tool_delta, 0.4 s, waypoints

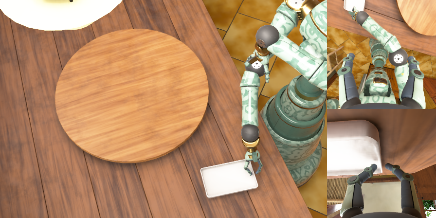R 286 1518 536, 13 77 -63, 98 0 20, 13, tips 0 -12 97, 0 11 97. L 263 1135 755, 0 100 0, -52 0 86, 83, tips 0 50 96, 0 -49 97. Camera 2318, -4 88 48, 100 4 0

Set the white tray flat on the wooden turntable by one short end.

R503500503500500500487t500510500i500491500 L500500500500500500500
